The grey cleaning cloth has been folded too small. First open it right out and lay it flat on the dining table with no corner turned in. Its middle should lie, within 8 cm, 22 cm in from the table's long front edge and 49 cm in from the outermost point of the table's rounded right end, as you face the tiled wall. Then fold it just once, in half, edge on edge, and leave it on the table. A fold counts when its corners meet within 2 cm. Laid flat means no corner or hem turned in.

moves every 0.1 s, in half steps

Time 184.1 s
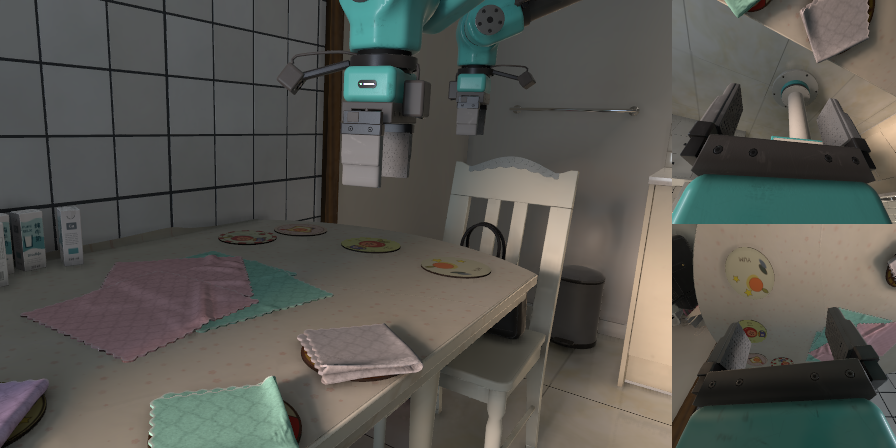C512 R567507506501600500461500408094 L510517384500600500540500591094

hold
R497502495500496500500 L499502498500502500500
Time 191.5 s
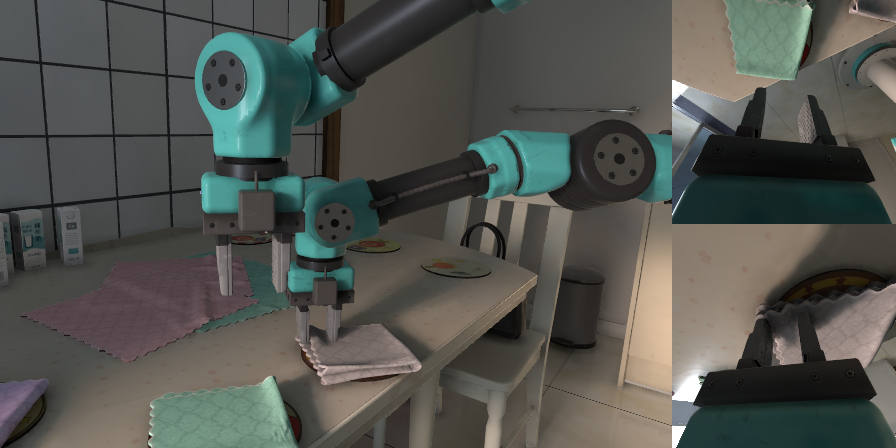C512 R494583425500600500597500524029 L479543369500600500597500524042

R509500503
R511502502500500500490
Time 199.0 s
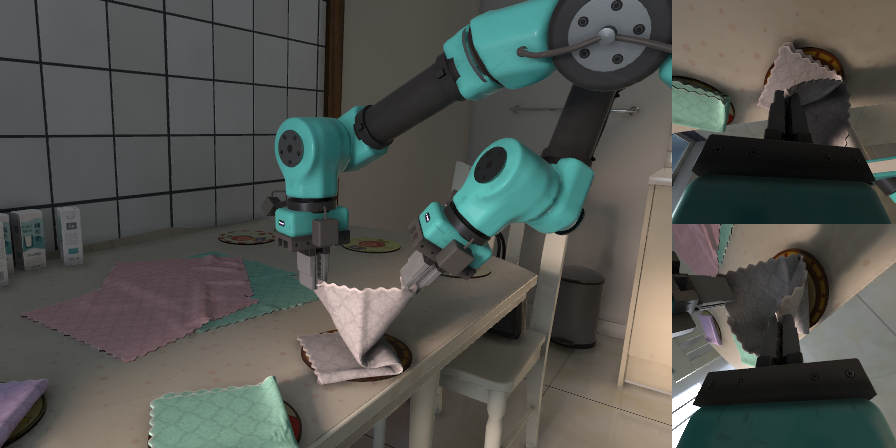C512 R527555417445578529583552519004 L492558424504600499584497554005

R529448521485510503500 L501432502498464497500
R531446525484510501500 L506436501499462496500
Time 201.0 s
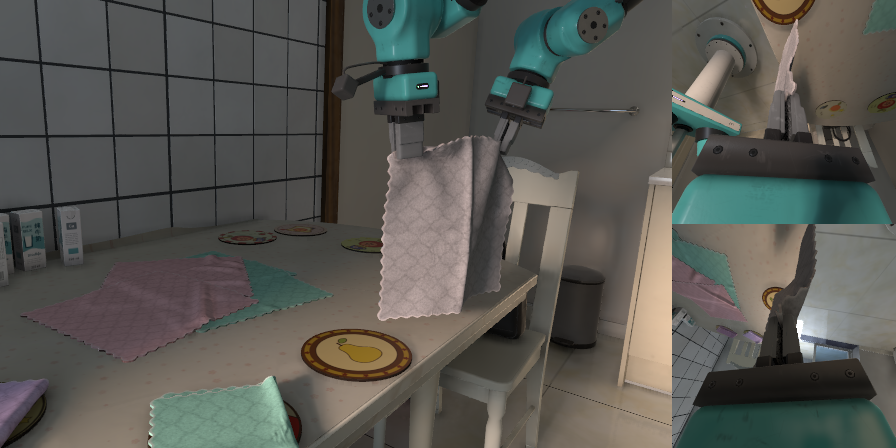C512 R568513461467594490586526457004 L525513431511599507464498593004

R546504549489512483500 L561502511499464498500
R553514549492512481500 L571512512499462498500
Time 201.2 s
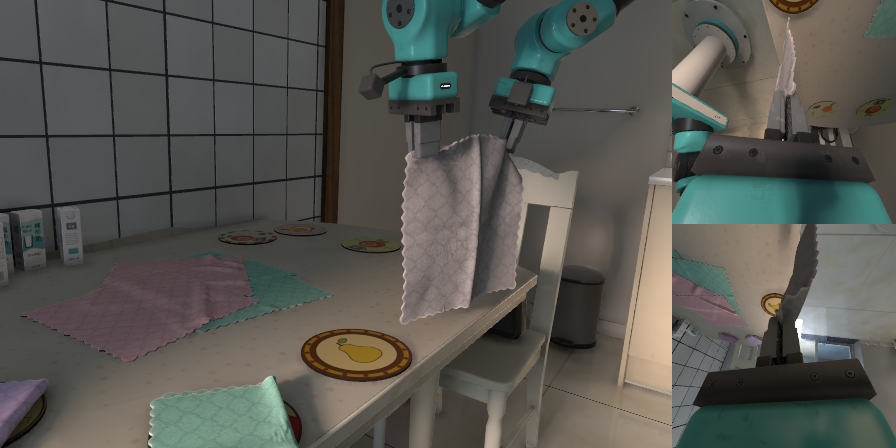C512 R574513467473595486585517451004 L533513433510599509448498586004

R558528545496512481500 L580524511499462498500
R561536540501512480500 L586532509499464498500
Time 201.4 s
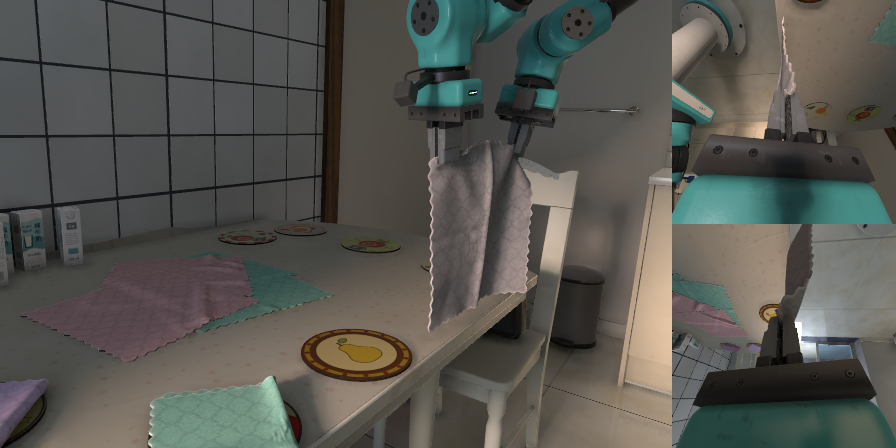C512 R580515472479597485584510447004 L542515434510599510437499577004

R559538537504512481500 L582536507499468498500
R550534531503510483500 L572532506499472498500
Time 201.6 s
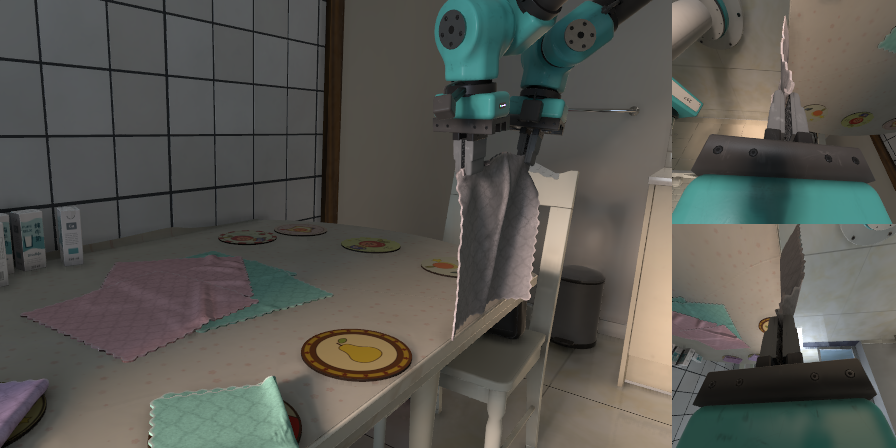C512 R587520476485598487582505443004 L551519435509599510427499569004

R535526522501508487500 L551522504499480498500
R523516513502506492500 L533512502499488498500
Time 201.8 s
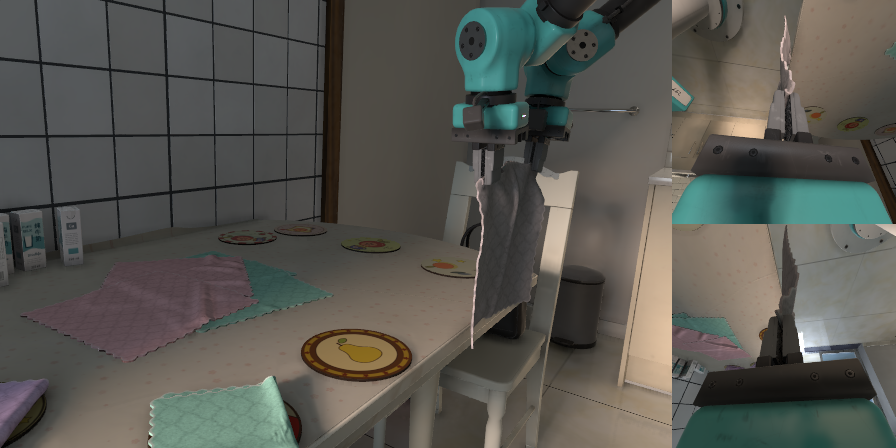C512 R591523479490599488580501441004 L557522435508599510422500563004

R511508505 L514506500
R504502502501500497500 L506502501
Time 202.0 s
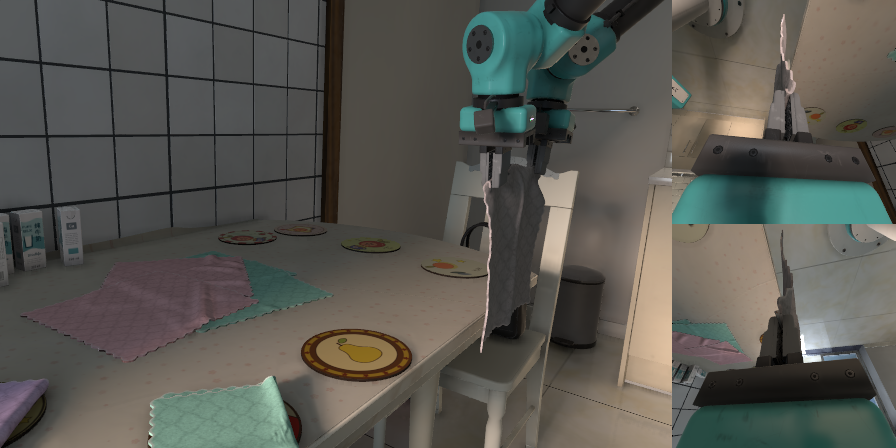C512 R592524480491599489580501440004 L559523435508599510421500561004

R500500500
hold
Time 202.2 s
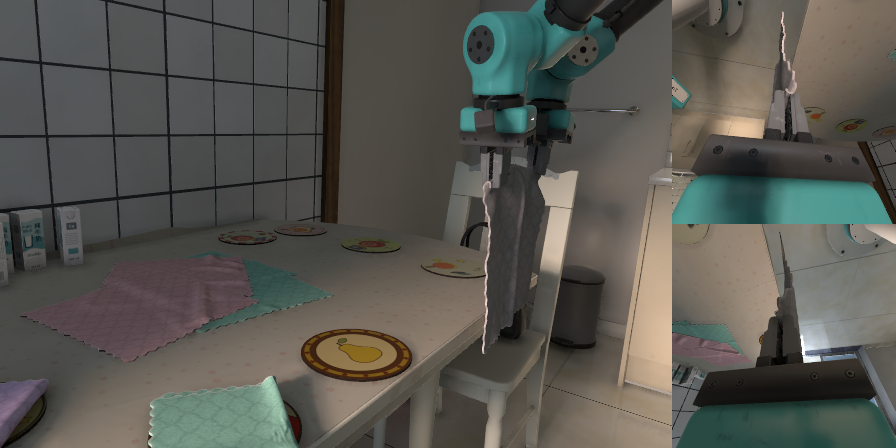C512 R593524480492599489580500440004 L559523435508599510421500561004

hold
hold
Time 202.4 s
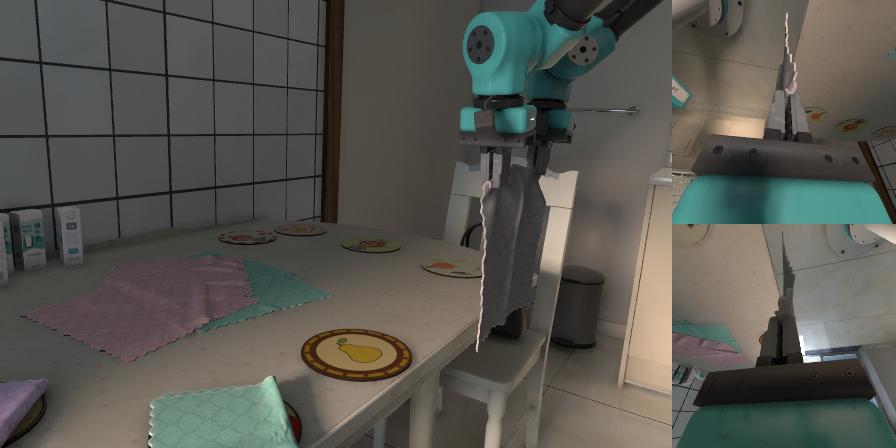C512 R592524480492599489580500440004 L559523435509599510421500561004

hold
hold
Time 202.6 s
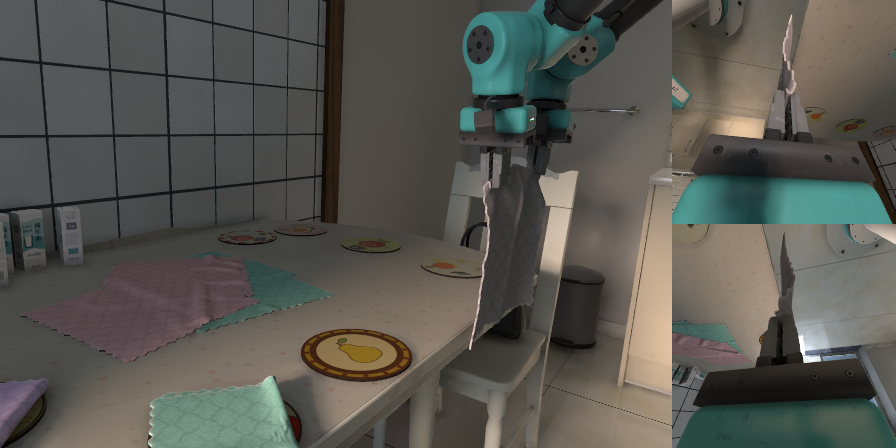C512 R592524480492599489580500440004 L559523435509599510421500561004

hold
hold
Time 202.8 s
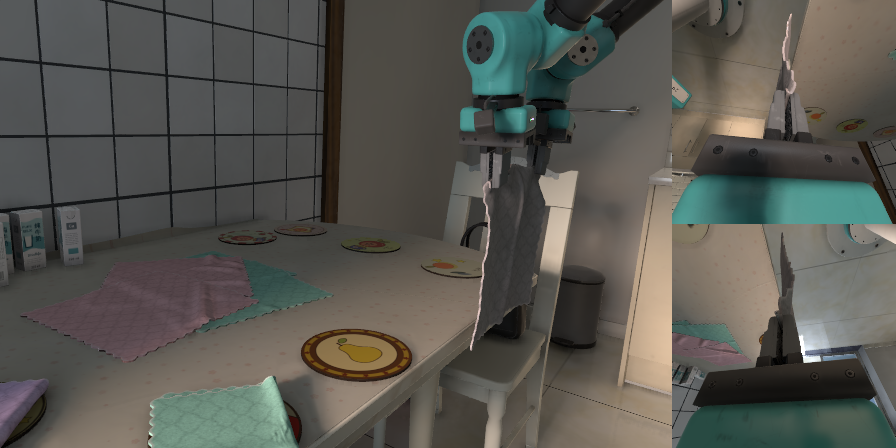C512 R592524480492599489580500440004 L559523435509599510421500561004

hold
L500500500500498500500
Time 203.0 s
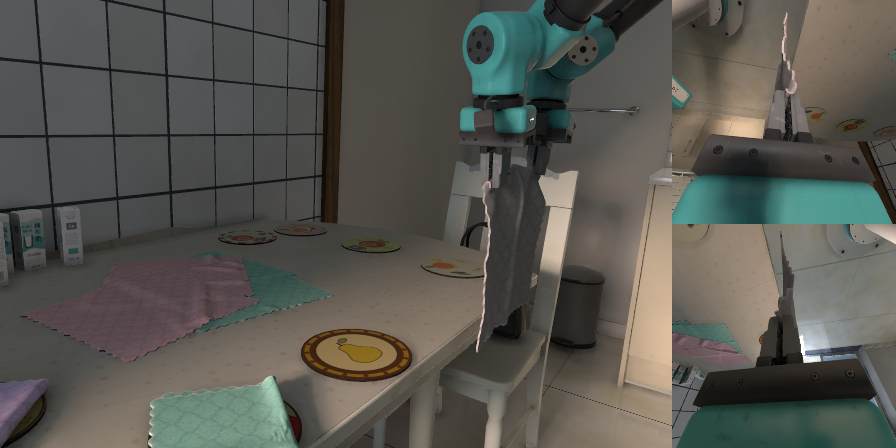C512 R592524480492599489580500440004 L559523435509599510421500561004

hold
hold
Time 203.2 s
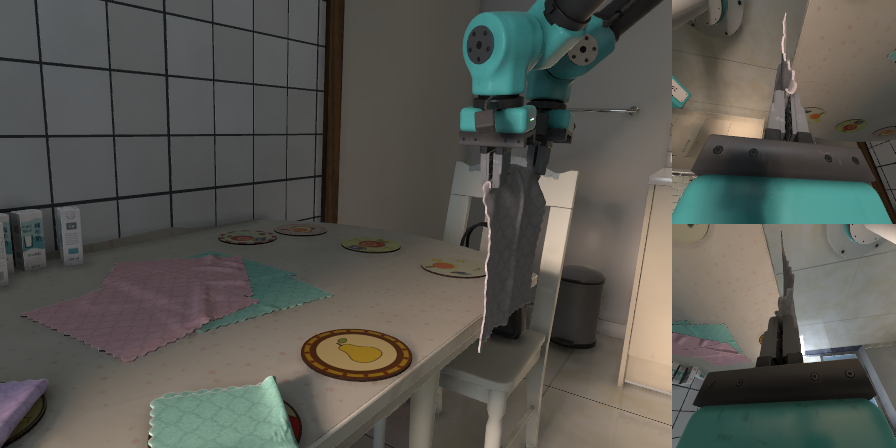C512 R592524480492599489580500440004 L559523435508599510420500560004

hold
hold
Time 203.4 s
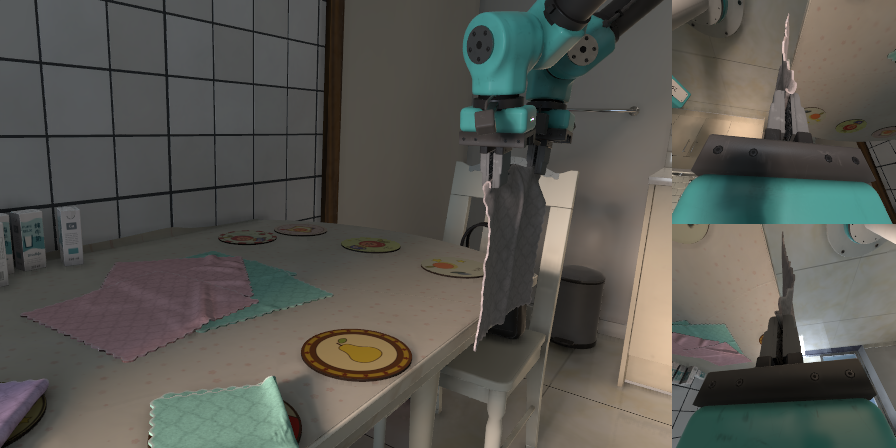C512 R592524480492599489580500440004 L559523435508599510420500560004

hold
hold
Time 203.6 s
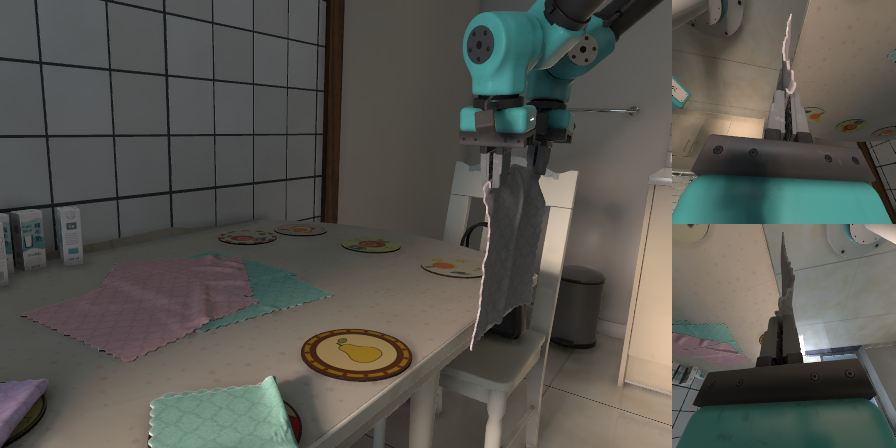C512 R592524480492599489580500440004 L559523435508599510420500560004

R490510507 L490510507502500503500
R478522517 L478522517505500507500
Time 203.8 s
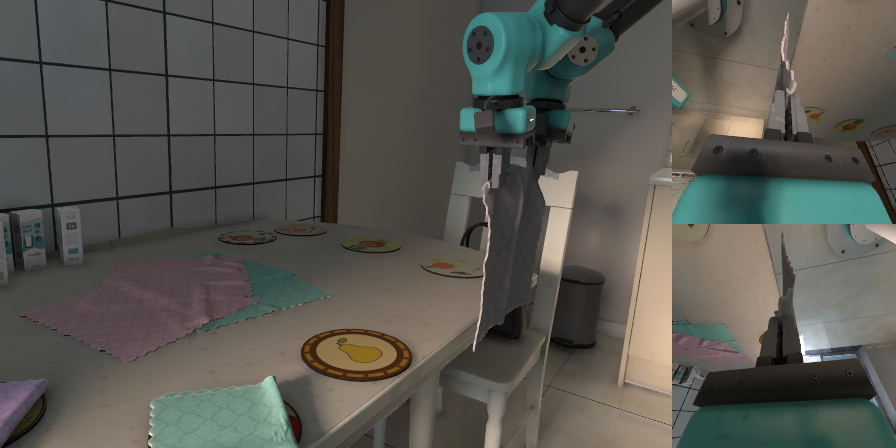C512 R592524480492599489580500440004 L558524436507599511420499560004

R460538530502502499500 L460538530505500511500
R448550541504502499500 L448548541507500514500
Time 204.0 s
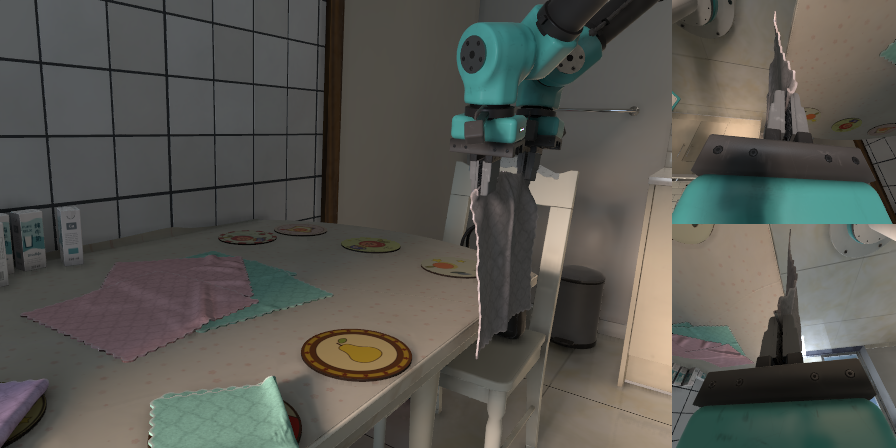C512 R588528483492599489580500440004 L554527439504599513420495560004

R438560547506500498500 L438560547509498516500
R436562548506500498500 L435562550510498518500
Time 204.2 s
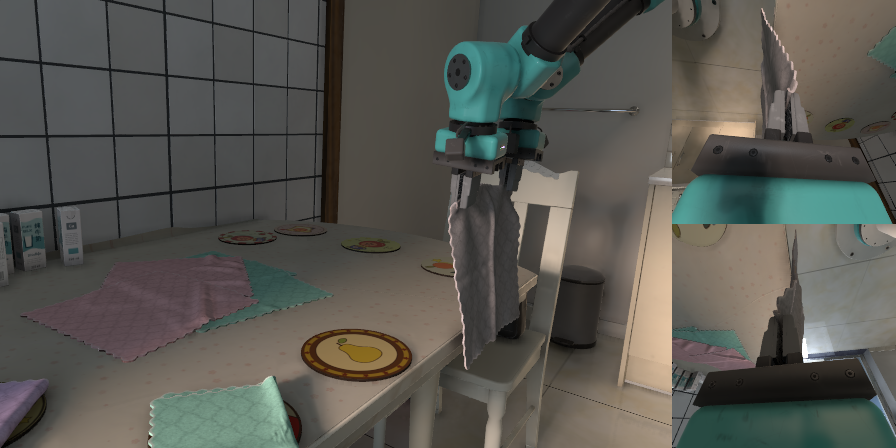C512 R581534488493599491580501440004 L548534444498599516421489560004

R433564548506500498500 L432566549510500518500
R433564551 L432564549511500517500
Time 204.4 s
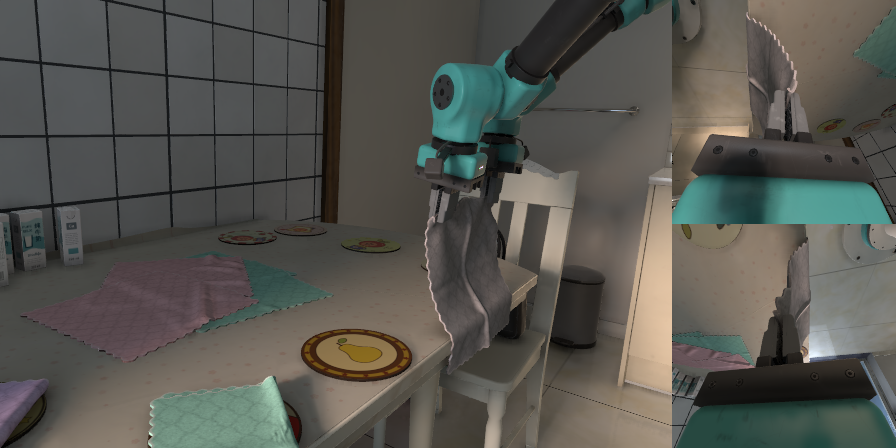C512 R574541493494600493580501440004 L541541450492598519421482559004

R435564550504500499500 L433564548510498515500
R436564548 L435564550509498516500
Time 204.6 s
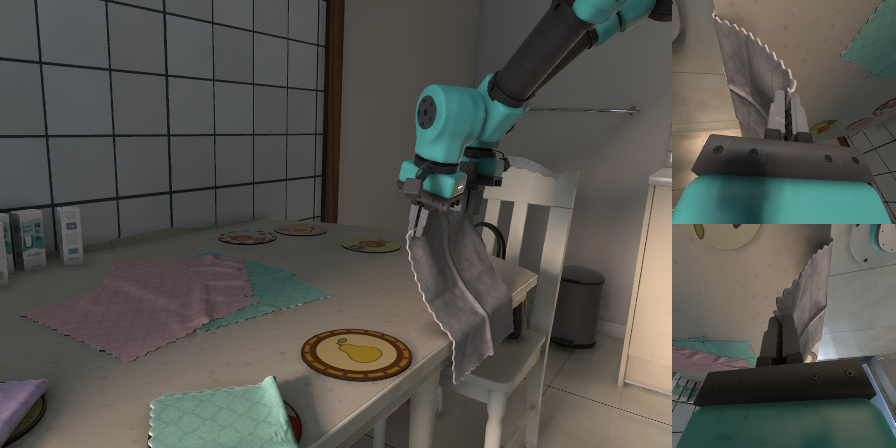C512 R567548499494600495580501440004 L534547455487596523422476558004

R435564550506502501500 L435566550509498516500
R435564550 L436564548510498515500
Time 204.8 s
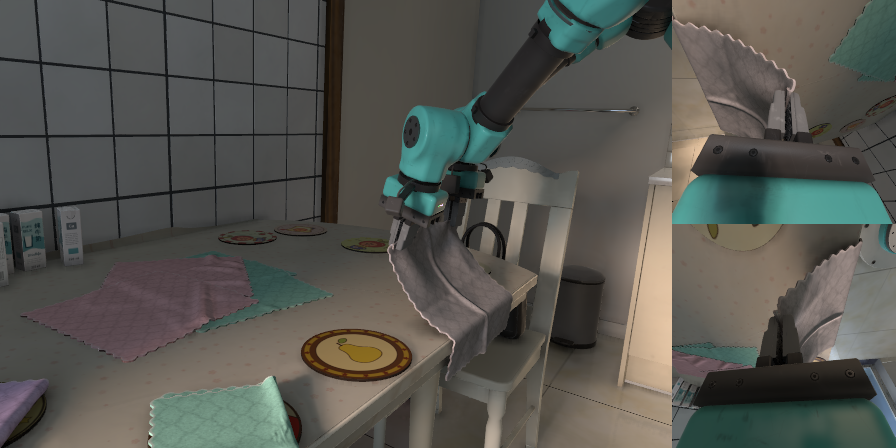C512 R560555504494600496580502439004 L526555460481595525423470557004

R435564550504500499500 L433564548510500515500
R436562548504500499500 L433562548509500516500
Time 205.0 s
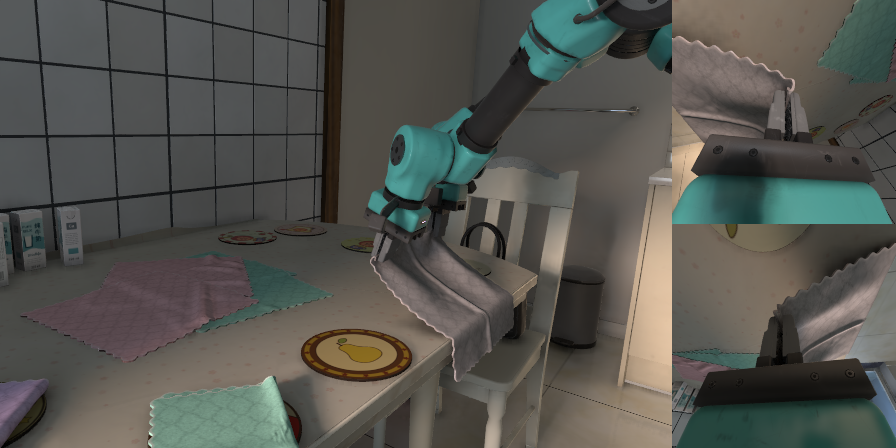C512 R553562509494600497580503440004 L519561465476593529425464555004

R438556547504500499500 L435556547509498516500
R440552546504500499500 L437550546509498516500
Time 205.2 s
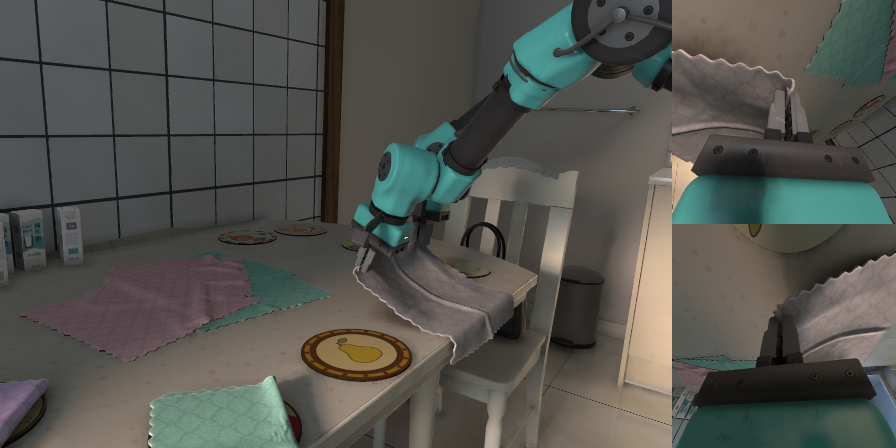C512 R546569515495600499580503440004 L513568471471591531427458554004

R440548546504500499500 L436546544509498513500
R444546546504502499500 L440542543509498513500
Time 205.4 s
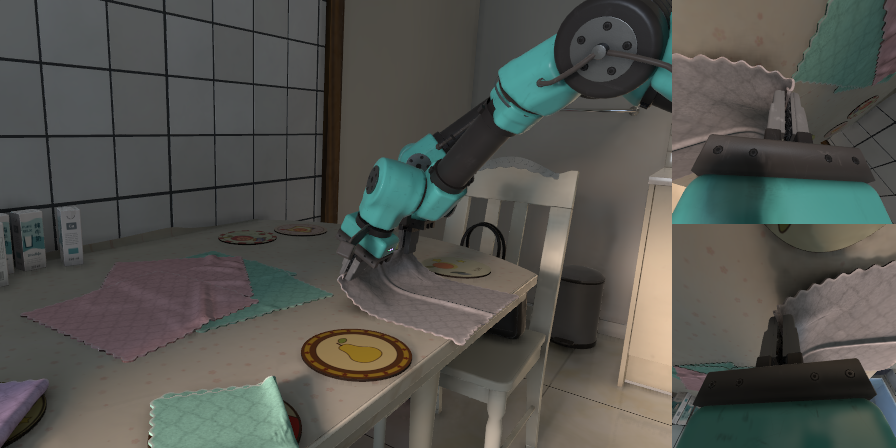C512 R539574520495600500580504440004 L506573475467588533429453552004

R447542543 L442538542508498512500
R451536538503500501500 L446534537505498511500
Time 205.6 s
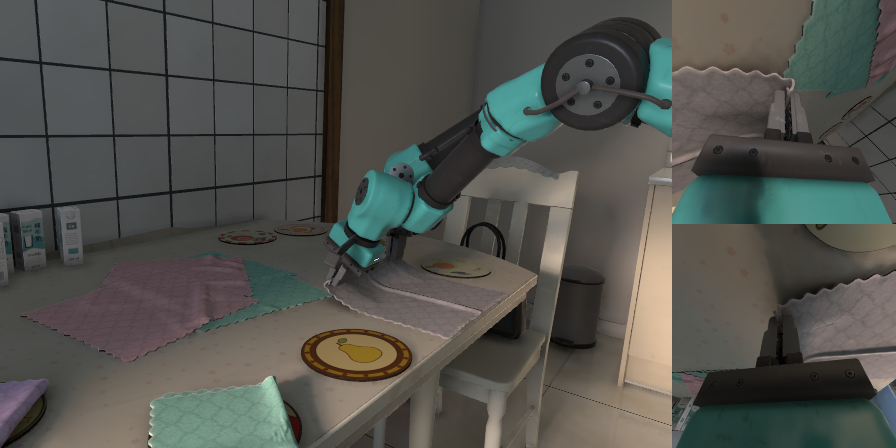C512 R533579524495600501579504439004 L500577480463586536430449550004

R458528531 L454526532
R466522525 L462520526502500503500
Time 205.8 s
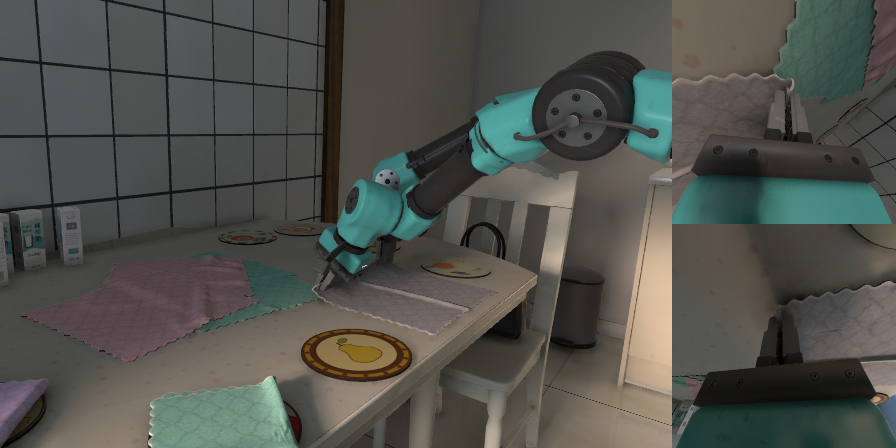C512 R528582528495600502580505440004 L495580483461584536431447549004

R479514519 L475510517
R486508512 L485508510
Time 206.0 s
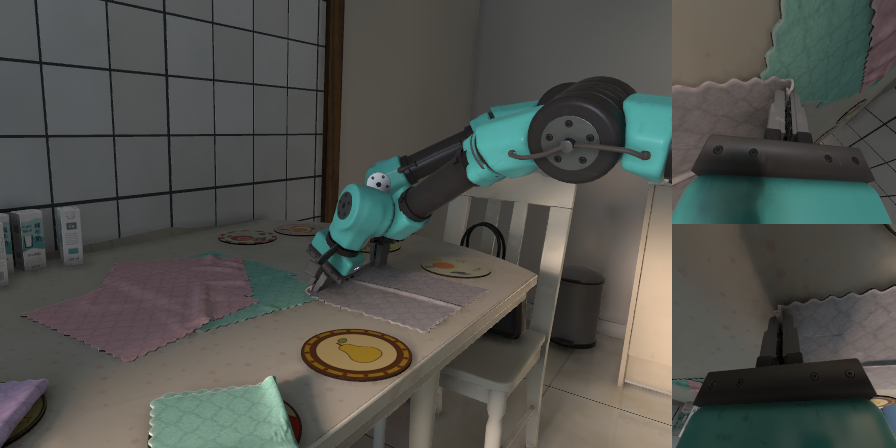C512 R526584530495600502580505440004 L492582485460584537432446549004

R493502505 L493502505
hold
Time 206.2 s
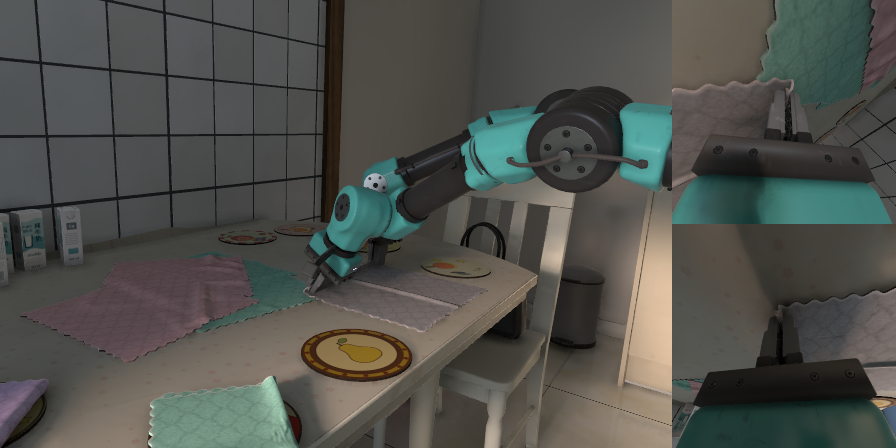C512 R525584531495600502580505440004 L491582486460584537432446549004

hold
hold
hold
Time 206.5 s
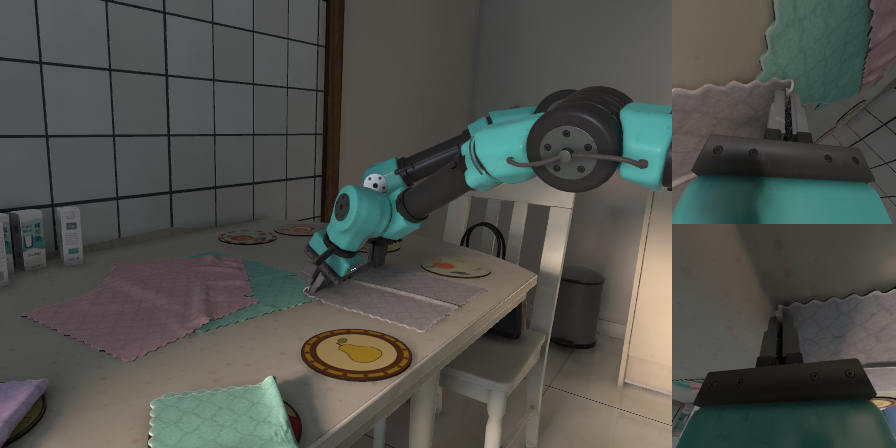C512 R525584531495600502580505440004 L491582486460584537432446549004

R500500500500500500520 L497498502500500500520
L492496506
